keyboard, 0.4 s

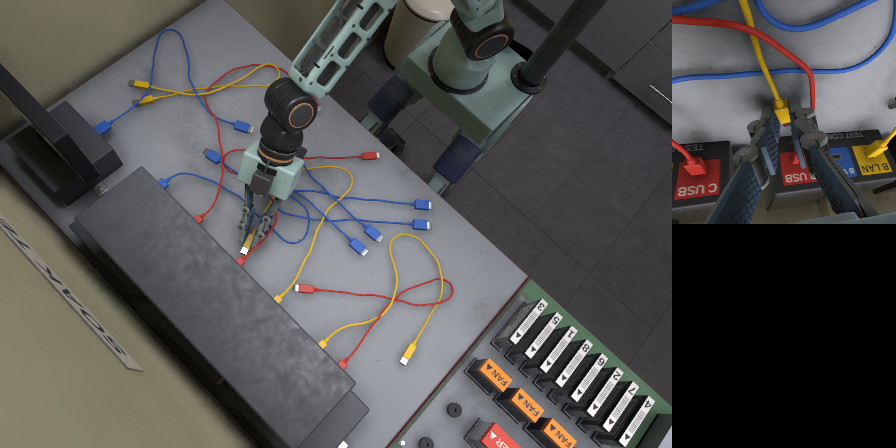R -54 943 294, -23 81 -53, 92 0 -39, 13. Base. Camera 1786, 11 94 32, 99 -12 0

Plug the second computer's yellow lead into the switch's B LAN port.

> d8 r7 w17 x13
